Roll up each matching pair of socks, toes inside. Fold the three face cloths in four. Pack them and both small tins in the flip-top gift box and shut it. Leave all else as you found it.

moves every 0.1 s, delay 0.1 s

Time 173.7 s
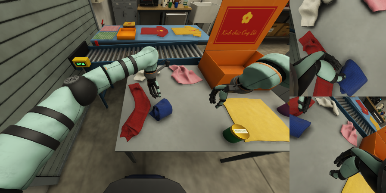C550 R578590313500595469500531595020t513523605i518556605m504556605e624521248 L517600335541566437536425445020t513477605i517444605m504444605e450554298 E500536

L496486500509505505500
L493489499509507504500
L490491497508508504500
L486491495507509503500
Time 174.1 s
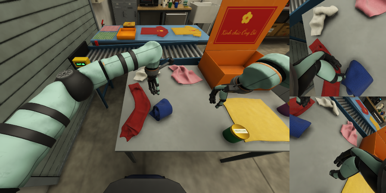C550 R578590313500595469500531595020t513523605i518556605m504556605e624521248 L514596336530577444536436432020t513477605i517444605m504444605e449549299 E500536

L482492494507511502500
L479493493507513502500
L477493492507513502500
L475493492507514502500
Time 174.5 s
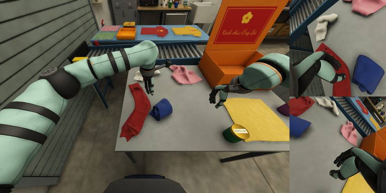C550 R578590313500595469500531595020t513523605i518556605m504556605e624521248 L506593333518584449525446419020t513477605i517444605m504444605e440548299 E500536

L474493491507515501500
L474493491507514501500
L473494491506514501500
L474495491505514501500e474508494
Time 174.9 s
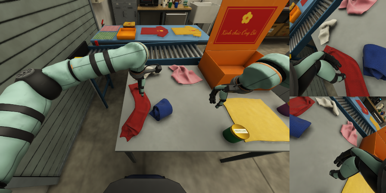C550 R578590313500595469500531595020t513523605i518556605m504556605e624521248 L495591330506590457507457410020t513477605i517444605m504444605e426548298 E500536

L476496491505513501500e477509493
L478496492504511501500e479506493
L480495493503510501500e482504493
L484497494503508501500
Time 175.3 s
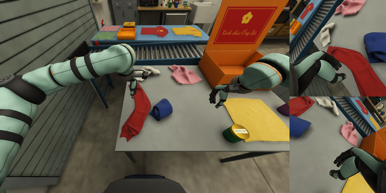C550 R578590313500595469500531595020t513523605i518556605m504556605e624521248 L484590327497593464490464407020t513477605i517444605m504444605e415550295 E500536

L488497496502506501500
L493498497501503500500
hold
hold
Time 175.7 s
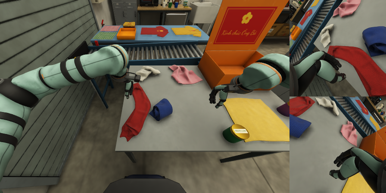C550 R578590313500595469500531595020t513523605i518556605m504556605e624521248 L480589326494594467483466407020t513477605i517444605m504444605e409551293 E500536

hold
hold
R491499500501498500500t500497500i500503500m500503500 L499498496501504499500t500503500i500497500m500497500
R482499500502496501500 L497499493501508499500t500509500i500492500m500492500
R476499501503495501500 L496500491501510498500t500513500i500488500m500488500
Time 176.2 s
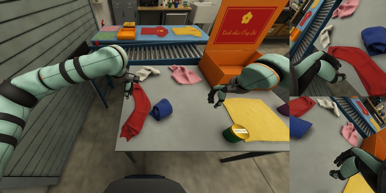C550 R576590314500595470498530595023t513522605i518557605m504557605e624521249 L480589325494594468479467408023t513478605i517442605m504442605e408552292 E500536

R473499502504495501500 L496499490501511497500t500510500
R469499502505494501500 L495499489502512497500
R467499502505493501500e486493521 L495500487502513497500
R465500501505493501500e485494522 L495500487502514497500
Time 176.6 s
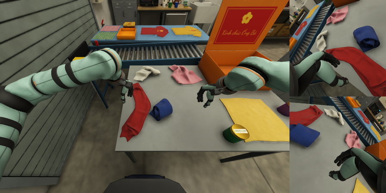C550 R564590315501597476489524596026t513520605i518559605m504559605e621520255 L478590321492595472462471412045t513489605i517432605m504432605e404555290 E500536

R464500502505492501500 L495500487502515496500
R464500502505492501500 L495500486502516496500
R465500502505492501500 L495499486502516497500
R466501501505492502500 L496500485501516497500
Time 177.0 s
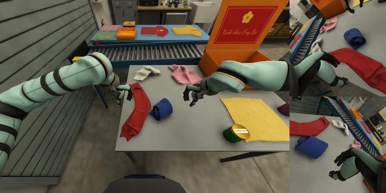C550 R548591316503599483478517596026t513520605i518559605m504559605e614518265 L476590315491597477441476423045t513490605i517432605m504431605e399560285 E500536

R467501501505492502500 L496501486501516497500e493516490
R470501501505493502500 L497501486502515496500
R473501501505493501500 L497500486502514496500
R477502500504493501500 L497501488502514497500
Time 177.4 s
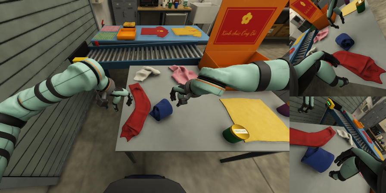C550 R534592318503600490466510594026t513520605i518559605m504559605e607518274 L475591310491598482423482438045t513490605i517432605m504431605e395566281 E500536

R481502500504494502500 L498501489502513498500
R484505499504494502500 L499501489501512497500
R487507499503494502500 L500501488501512497500
R488510499502494502500 L500502489502512497500
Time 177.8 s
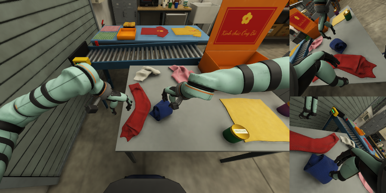C550 R526595318501600496457504590026t513520605i518559605m504559605e602520279 L474592305493599487412487454045t513490605i517432605m504431605e392570278 E500536

R490513498502495501500 L500503490502512497500
R493514498502496501500 L500503491502511497500
R495513499502497501500 L500503492501510498500
R498513499 L500502493501509498500e502511497
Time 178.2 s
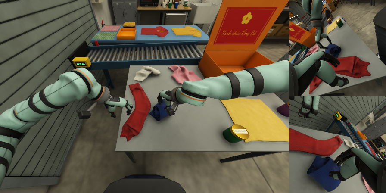C550 R522601318500600499451501587026t513520605i518559605m504559605e600525282 L474594302495599491405492470045t513490605i517432605m504431605e391574275 E500536

R500513499 L500502493501509498500
R500513499 L501502494501509499500
R500512499 L501502495501509499500
R500512499 L502502495500508499500
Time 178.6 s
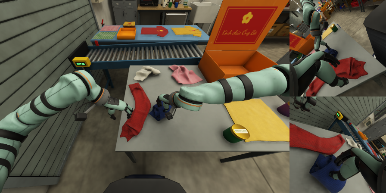C550 R522606318500600500450500587026t513520605i518559605m504559605e599529284 L474595299496600493402495482045t513490605i517432605m504431605e391577273 E500536

R500511499 L502501495500507499500
R501509499 L501501496501506499500
R501507499 L501501497501505500500
hold
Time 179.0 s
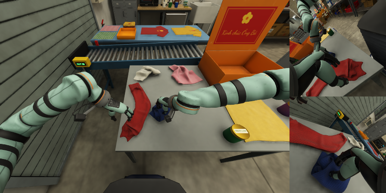C550 R522612318500600500450500587026t513520605i518559605m504558605e599533286 L475597298497600494400497494045t513490605i517432605m504431605e392579273 E500536

hold
R500501499 L500498499
hold
Rm499501500
hold
R503501500t500499500 L501499499500501500500
R508501502500501500500 L502500497500504499500
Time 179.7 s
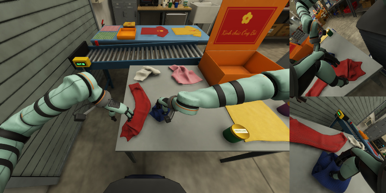C550 R522612318500600500450500587025t513520604i518559605m503558605e599534286 L475597298496600494400496495045t513490605i517432605m504431605e392579273 E500536

R514500505500502500500i499500500 L502502495501506499500
R518500506500502500500m500502501e509497493 L503503494501508499500
R520501507500502500500 L504503493501510499500
R521501508500503500500 L503503492501511499500
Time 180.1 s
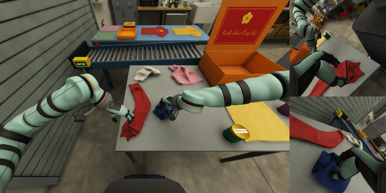C550 R527612321499600500452500588026t513521604i517559605m503558605e602533284 L476598296498600496400498506045t513490605i517432605m504431605e393581273 E500536

R523501508500503500500 L503503492501512499500
R524501508500503500500 L504504492501512499500
R525501509500503500500t499498500i501500500m501501500 L504504492501511499500e507509501
R526501510500503499500 L503505492501511499500e507509500
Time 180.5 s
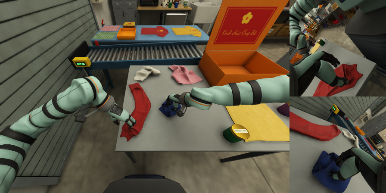C550 R537612325499600500456500590026t513521604i517559605m503559605e607532279 L477600292499600498403499523045t513490605i517432605m504431605e395583274 E500536

R526500510500503499500t499498501m501502501 L503505493501510499500
R526500510500503500500 L503504493501509499500
R526501509500503500500 L502503495501507500500
R525501509500503500500 L502503496501505500500
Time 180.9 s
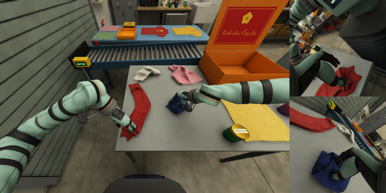C550 R548612329499600500460500592026t513520605i518559605m504559605e612531274 L479603290500600500407500537045t513490605i517432605m504431605e397586273 E500536

R524501509500504500500m499501500 L501504497501503500500
R524501509500504500500 L500504499
R525501509500503500500m499501501 L500503500
R526501509500504499500 L500503499
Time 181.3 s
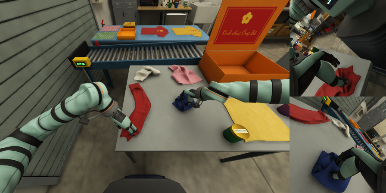C550 R558612334499600500464500593026t513520605i518559605m504559605e615531271 L479605289500600501409500541045t513490605i517432605m504431605e398587273 E500536

R526501510500504499500t499498500 L501504499
R527501510500504500500i499500501 L501504499
R528501510500504500500e502498498 L500504500
R527501510500504500500 L500503500
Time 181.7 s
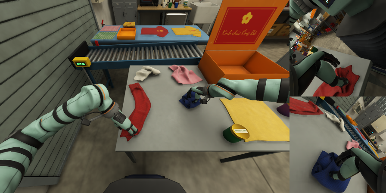C550 R569612338499600500470500595026t513520605i518559606m503558606e617530268 L479607289500600501409500541045t513490605i517432605m504431605e398589272 E500536

R526501510500504500500 L500503500
R525501509500505500500i500500499 L500503499
R523501508500504499500t499499500m500502500 L500503499
R521501507500503499500 L500502500
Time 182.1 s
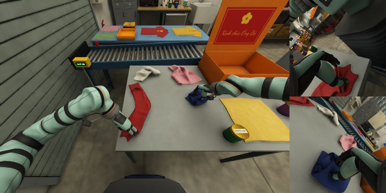C550 R579612343499600500476500597026t513520605i517558605m503558606e618530266 L479609289500600501409500541045t513490605i517432605m504431605e398590271 E500536

R518501507500503500500 L500501500
R514501505 L500501499
R511501503500502500500 L500501499
hold
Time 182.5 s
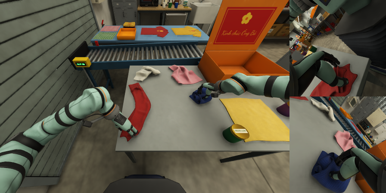C550 R586613345499600500479500598026t512520605i517558605m503559605e619530266 L479610289500600501409500541045t513490605i517432605m504431605e398591271 E500536

hold
Rt499500500i501501501
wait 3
L501499500
Rt500499500i500500499 L502499500
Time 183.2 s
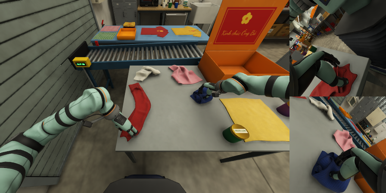C550 R587613346499600500480500598026t512520604i518559606m503559605e619530266 L479611289500600501409500541045t513490605i517432605m504431605e398591271 E500536

L501499500
hold
hold
R500491499499500500500i499501500 L500500500500502500500
R500480499t500504499i499498500m500499500 L500501500500503500500
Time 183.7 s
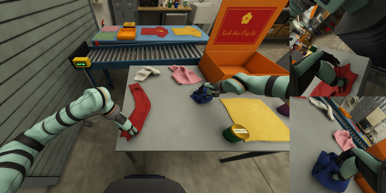C550 R587613346499600500480500598026t513520604i518559605m504559605e619530266 L479611290500600501409500541045t513490605i517432605m504431605e398591271 E500536

R500472500498500499500t501509498i499495499m500497499 L501502500500503500500
R500468499498500499500t501512498i500493499m500496499 L500502500500504500500
R499470499498500500500t501508498m500497499 L499502500500504500500
R498476498497500499500t499493502i500504501m500502501 L500502500500504500500
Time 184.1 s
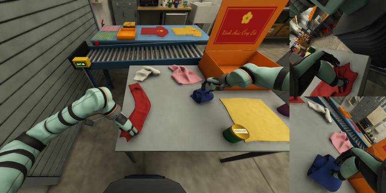C550 R587602345500600497480503598016t513527603i517555604m504557604e619526262 L479612290500600500411500545045t513490605i517432605m504431605e399591271 E500536

R493483494496498499500t499490502 L500502500500504500500
R488487488496497499500i500505501e496490500 L499502500500504500500
R480490478495495498500e497491499 L499501499500504500500
R472490471494492498500e499493497 L499501498500503500500
